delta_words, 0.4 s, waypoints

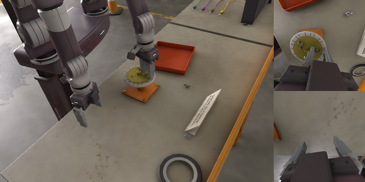R -227 634 558, 0 100 0, -41 0 -91, 94. L -10 623 766, 1 100 -1, 64 -1 -76, 34. Base. Camera 750, -6 69 72, 100 9 0

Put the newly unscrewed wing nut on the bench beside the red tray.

R right 1 near 1 L left 10 tipaway 0 close 22 B500500500
